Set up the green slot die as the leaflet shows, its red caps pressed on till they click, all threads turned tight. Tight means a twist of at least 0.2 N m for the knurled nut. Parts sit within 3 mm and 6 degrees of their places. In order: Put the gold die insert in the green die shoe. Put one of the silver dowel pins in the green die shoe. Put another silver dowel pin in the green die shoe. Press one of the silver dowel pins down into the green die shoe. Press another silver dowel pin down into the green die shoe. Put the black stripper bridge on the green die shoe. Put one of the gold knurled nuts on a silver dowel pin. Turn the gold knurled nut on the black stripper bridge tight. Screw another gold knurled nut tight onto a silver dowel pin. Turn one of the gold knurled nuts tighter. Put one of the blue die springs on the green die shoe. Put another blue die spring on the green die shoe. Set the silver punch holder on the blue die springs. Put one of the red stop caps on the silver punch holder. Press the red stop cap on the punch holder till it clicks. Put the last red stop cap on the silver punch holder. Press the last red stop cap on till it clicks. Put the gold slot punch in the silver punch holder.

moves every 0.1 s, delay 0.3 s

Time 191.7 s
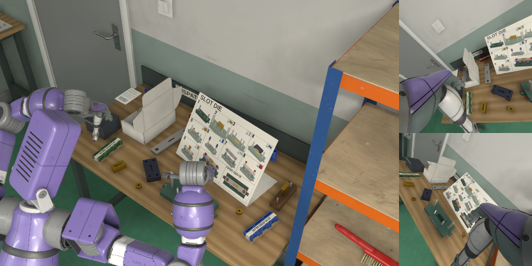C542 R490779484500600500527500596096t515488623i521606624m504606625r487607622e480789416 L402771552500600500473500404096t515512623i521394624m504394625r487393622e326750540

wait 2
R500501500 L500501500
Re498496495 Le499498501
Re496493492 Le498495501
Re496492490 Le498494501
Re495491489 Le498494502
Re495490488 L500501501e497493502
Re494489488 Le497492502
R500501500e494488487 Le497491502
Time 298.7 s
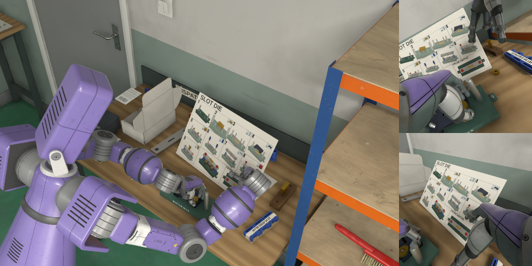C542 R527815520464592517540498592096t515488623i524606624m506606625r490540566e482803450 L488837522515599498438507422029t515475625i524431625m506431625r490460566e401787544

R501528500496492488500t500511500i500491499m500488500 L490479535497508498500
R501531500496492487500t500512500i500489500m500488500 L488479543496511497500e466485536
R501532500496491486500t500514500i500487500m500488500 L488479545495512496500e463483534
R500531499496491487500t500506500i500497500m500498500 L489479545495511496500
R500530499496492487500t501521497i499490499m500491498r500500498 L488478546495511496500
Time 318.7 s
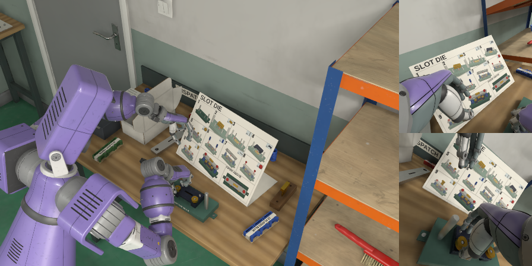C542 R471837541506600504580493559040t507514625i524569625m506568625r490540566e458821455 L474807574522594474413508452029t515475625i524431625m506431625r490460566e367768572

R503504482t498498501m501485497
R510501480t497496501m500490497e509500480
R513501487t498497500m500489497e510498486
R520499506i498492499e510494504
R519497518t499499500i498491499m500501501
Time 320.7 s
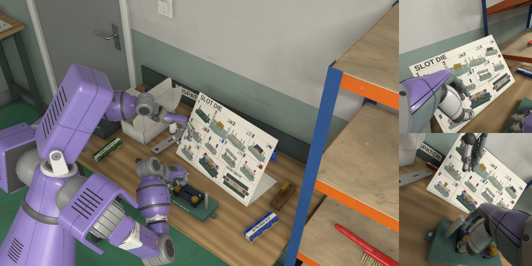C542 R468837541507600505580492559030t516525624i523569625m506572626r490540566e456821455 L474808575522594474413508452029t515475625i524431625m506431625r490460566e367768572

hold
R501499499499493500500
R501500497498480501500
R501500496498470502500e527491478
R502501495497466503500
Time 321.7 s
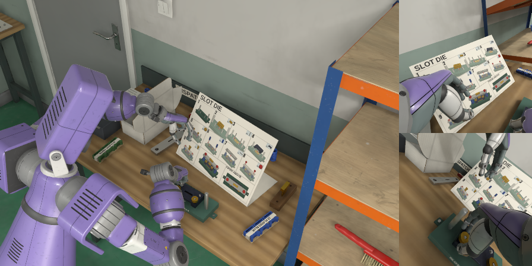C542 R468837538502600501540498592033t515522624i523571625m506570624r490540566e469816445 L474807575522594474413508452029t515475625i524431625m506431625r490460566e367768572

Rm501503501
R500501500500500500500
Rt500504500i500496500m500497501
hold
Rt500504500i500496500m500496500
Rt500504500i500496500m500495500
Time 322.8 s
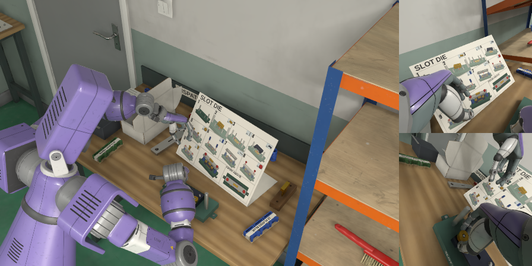C542 R469837538500600500515500599022t515527624i523565626m506563626r490540566e474812443 L474807575522594474413508452029t515475625i524431625m506431625r490460566e367768572

R499500500500510500500t508552467i496473487m498474485
R499499501500516500500t509551467i495472487m500475486r500500497
R499499502500517500500t510550467i493471486r500500497
R498499502501514500500i493470486
Rm499476486r500501497
R498499502500502500500
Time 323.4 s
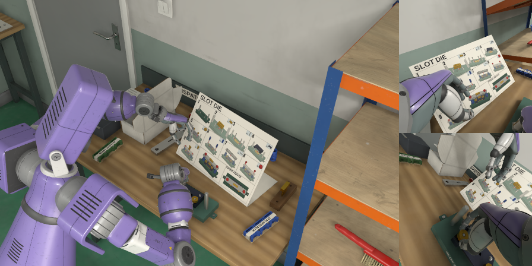C542 R469838537500600500528500596015t513532623i526563625m505559624r490540562e472814444 L475807575522594474413508452029t515475625i524431625m506431625r490460566e367768572

hold
Rt514551466r500501498
R498499502500503500500
R497499502500510500500
R496499503501515500500r500501499
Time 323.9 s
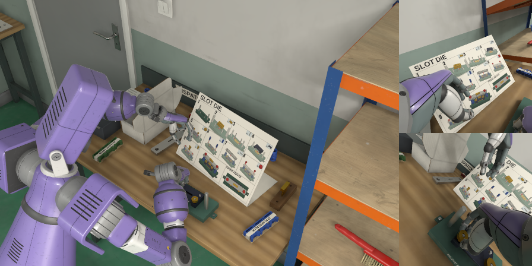C542 R469838537500600500540500592014t511531623i526562625m505559624r490541558e469816446 L475807575522594474413508452029t515475625i524431625m506431625r490460566e367768572

R497499503501517501500
R497499502500514501500t518551465r500501499
R497499502500507500500
Rt521551465i494473486m499474485
hold
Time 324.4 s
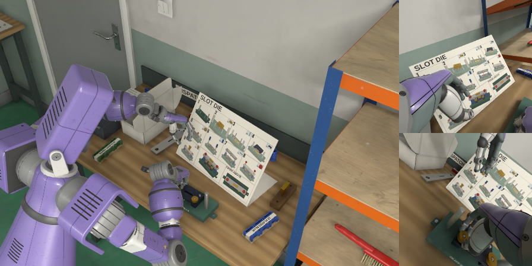C542 R469838538500600500557500582013t507532623i526560625m505560624r490543556e465818449 L475807575522594474413508452029t515475625i524431625m506431625r490460566e367768572

Rt522551464i494472485
R498499502500504500500
R497499503500511500500
R496499504500516501500t522552463
R497499504500517501500
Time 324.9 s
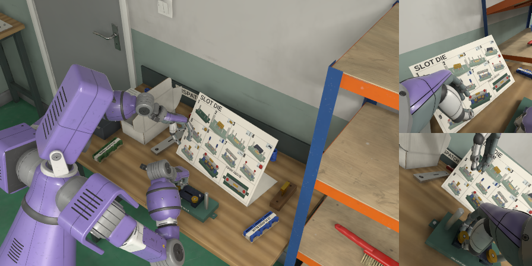C542 R469838538500600500562500578014t506532623i524561625m506560624r490543556e464819450 L475807575522594474413508452029t515475625i524431625m506431625r490460566e367768572

R497499504501514500500e492501512
hold
hold
R497499504500501501500
hold
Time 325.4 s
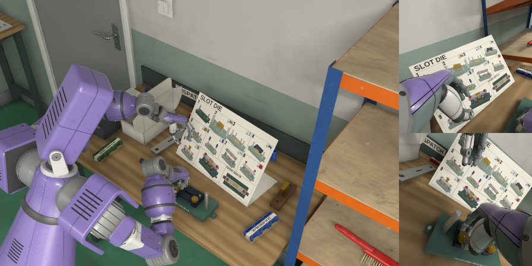C542 R469838538500600500579500561014t507531623i524560625m506560624r490543556e459820455 L475807574522594474413508452029t515475625i524431625m506431625r490460566e367768572

hold
R497499505501507500500
R497499506501515500500
R497499506501518501500
R498499506500516501500
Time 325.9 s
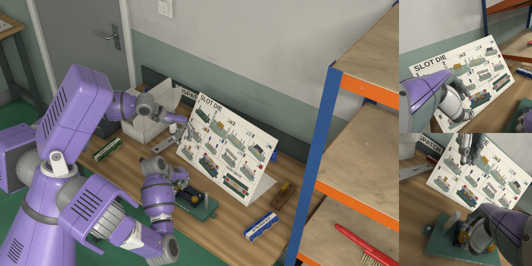C542 R469838538500600499580500559014t507531623i524560625m506560624r490543556e459820455 L475807574522594474413508452029t515475625i524431625m506431625r490460566e367768572

R498499505500511500500
hold
Rm499473484
hold
Rt524545475i496480490m499479488
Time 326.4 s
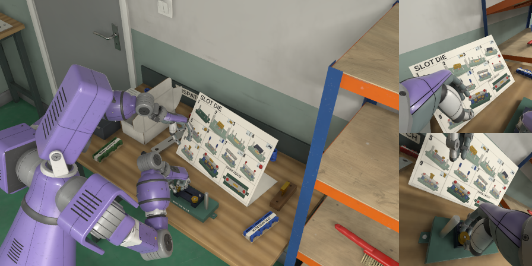C542 R469838538500600499593500537012t503532622i524558624m506561625r490543556e454821461 L475807574522594474413508452029t515475625i524431625m506431625r490460566e367768572

Rt509516496i498493497m501492497
R498500504t500499500i500501500m501500500
R498500504t500499500m500501500
Rt501499500i500502500m500501500
R498499502t503499500i500503500m500501500
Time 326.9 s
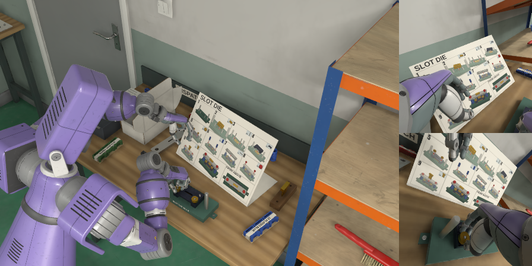C542 R469838538501600499593500537014t502531622i524559624m506561625r490543556e454821461 L475807575522594474413508452029t515475625i524431625m506431625r490460566e367768572

R499496502t505495500i500506500m500504499r500499502 L499500499
R499488501t511491501i500510501m500509499r500499505 L494500494499498500500
R500480499500499500500t514492502i500508501m500510499r500499505 L488501488499495501500
R502478496501495500500t510497502m500504501r500499505 L480501480499492502500
R504482493501491499500t504501501m500499501r500499505 L474501473499489502500
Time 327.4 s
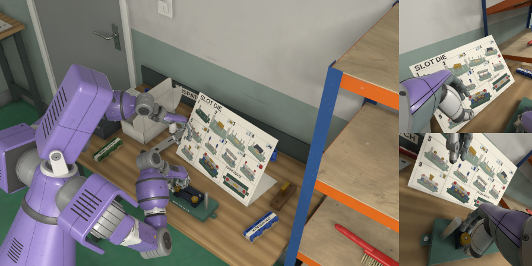C542 R468837539500600500593500536024t503526622i524564624m506566625r490543557e454821462 L474807574522594474413507452029t515475625i524431625m506431625r490460566e367768572

R504490494501486498500t501503500r500499504e516497487 L472502471499488502500
R502496496501483498500t500502500r500499503 L474502473499489503500
R502498496502483498500 L480501479499492503500
R502499496502483498500 L486501485499494502500e495499501
R502500496501482498500 L493501492
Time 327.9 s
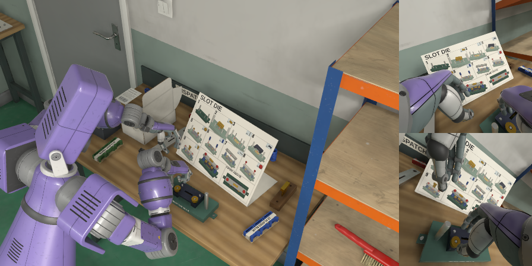C542 R470828537502600501586497551034t515522624i524570625m506571625r490541565e459819461 L462808562524594477423504437029t515475625i524431625m506431625r490460566e358770573

R503500496501482498500 L498500498
R503500496502483498500
R503501494502482498500
R504501494502482498500
R504501494502482498500
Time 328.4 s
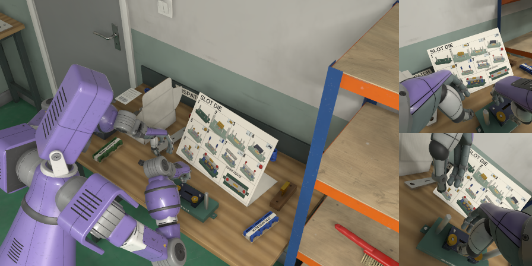C542 R471827535505600505563492577033t515523624i524570625m506571625r490540566e465818450 L456808556524595478428502431029t515475625i524431625m506431625r490460566e355770573

R504501494502483498500
R503501494501483498500
R503501494501482499500
R504502493501482499500
R506505491500482499500
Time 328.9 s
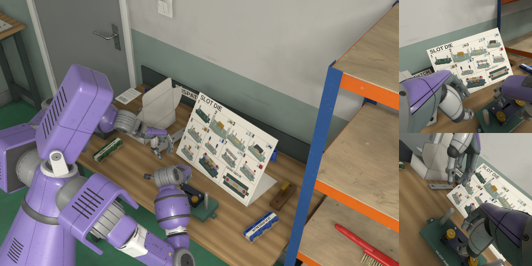C542 R473828532507599511534487593033t515523624i524570625m506571625r490540566e472814437 L457808557524595478428502431029t515475625i524431625m506431625r490460566e355770573

R509505489499482499500
R510502490498482499500
R509500493497482500500
R509498496496483501500
R510495497496483501500
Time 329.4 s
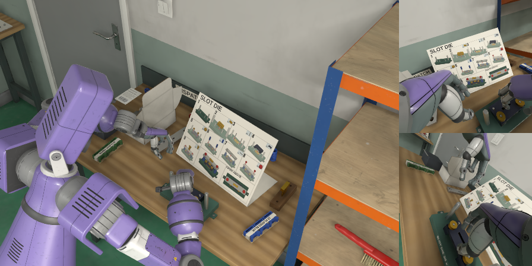C542 R476830527505599513500487599033t515523624i524570625m506571625r490540566e480807427 L457808557524595478427502431029t515475625i524431625m506431625r490460566e355770573

R510494498496482500500
R510494498496482500500
R509495498496482501500
R508497499496482501500
R507500500496484500500
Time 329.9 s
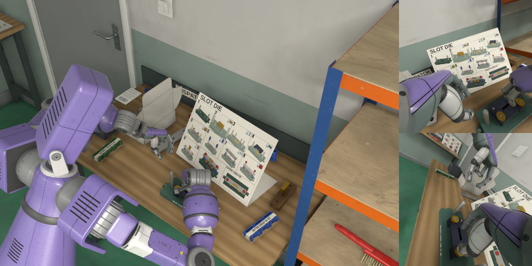C542 R481828525502600507467494594033t515523624i524570625m506571625r490540566e487799428 L457808557523595478428502431029t515475625i524431625m506431625r490460566e355770573

R507504499497486500500
R506512499498491500500
R504518499
R502514499
hold
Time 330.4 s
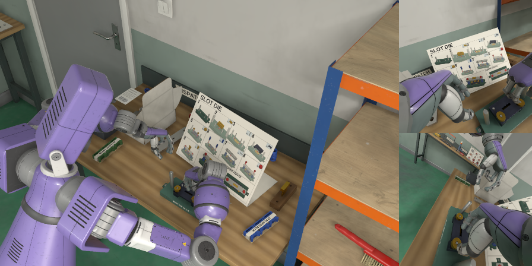C542 R486828524500600501441499581033t515523624i524570625m506571625r490540566e490795435 L457808557523595478428502431029t515475625i524431625m506431625r490460566e355770573

hold
hold
R500504501
R499508501
R499510500
R500509500
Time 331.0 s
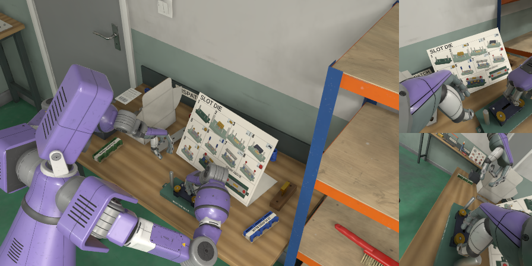C542 R486833524500600500440500580033t515523624i524570625m506571625r490540566e490796435 L457808557523595478427502431029t515475625i524431625m506431625r490460566e355770573

R500506500
R500503500
hold
hold
hold
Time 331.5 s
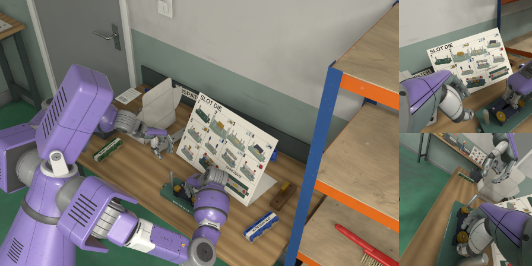C542 R486837524500600500440500580033t515523624i524570625m506571625r490540566e489798435 L457808557523595478428502431029t515475625i524431625m506431625r490460566e355770573

R500501500t500504500i500496500m500495500
hold
Rt500504500i500496500m500495500
Rt500504500i500496500m500495500
Ri500496500m500495500
Rt500499500i500496500m500495500
Rt500501500i499500500m500499499
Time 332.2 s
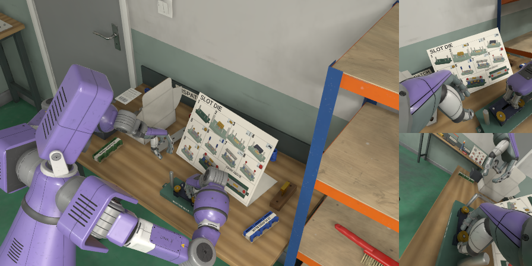C542 R486837524500600500441500580026t515526624i524567625m506566625r490540566e488798435 L457808557523595478428502431029t515475625i524431625m506431625r490460566e355770573

R500500500500502500500t502523493i498491497m500490495r500500499
R500500499500508500500t506544479i497481492m499480489r500500497
R500500499500514500500t509554466i496473487m498473484
R499500500500516500500t510551467i496473487r500500497
R498499500500515500500t511551467i494471486m499473484r500500497
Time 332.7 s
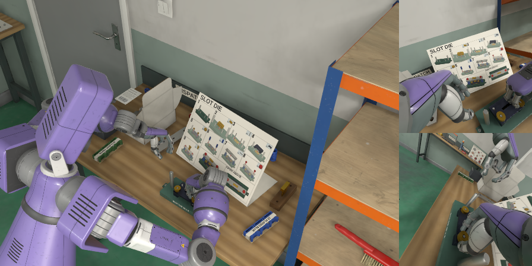C542 R486837524500600500443500582020t514528624i523563625m506563625r490540565e488798435 L457808557523595478427502431029t515475625i524431625m506431625r490460566e355770573

R498499500500510500500
R498499500r500501497
hold
Rt516550467i493473487r500501497
R498499500500501500500
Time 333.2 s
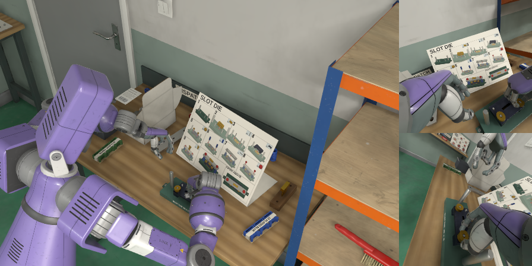C542 R486837524500600500463500593015t509532623i526561624m505561624r490541560e487799430 L457808557523595478427502431029t515475625i524431625m506431625r490460566e355770573

R497499500500507500500
R496499500500514500500t517550466i494472486m499474485r500501498
R497499500500517500500e498501492
R497499500500516501500
R497499500500511501500t521551466m498472484r500501500
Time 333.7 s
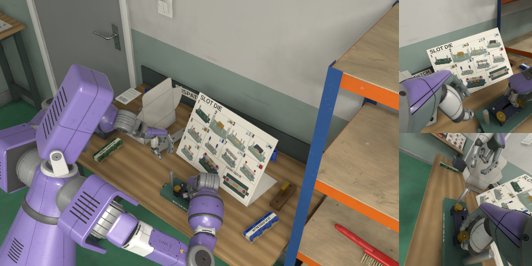C542 R486837524500600500471500596015t508532623i525561625m505561624r490542557e487799430 L457808557523595478427502431029t515475625i524431625m506431625r490460566e355770573

hold
Rt524551465m498472483
hold
R498499500500502500500
R496499500500508500500
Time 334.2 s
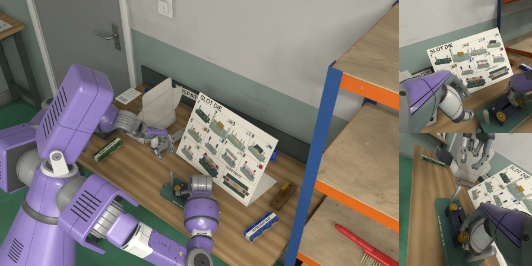C542 R486837524500600500489500599014t505532622i525560624m507562625r490543556e486800427 L457808557523595478427502431029t515475625i524431625m506431625r490460566e355770573

R495499500499514500500
R495500501499517500500
R496499501500517500500
R496499501500511501500
Rt525551464i495473485
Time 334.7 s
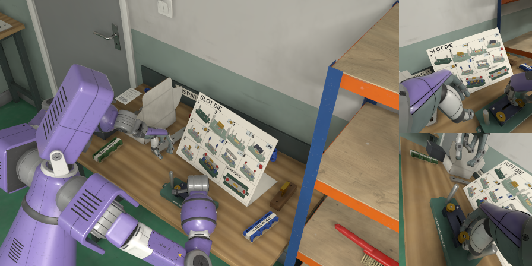C542 R486837524500600500502500600014t505532622i525560624m506562625r490543556e485801427 L457808557523595478427502431029t515475625i524431625m506431625r490460566e355770573

hold
R496499500500501500500
hold
hold
R496499501499508500500
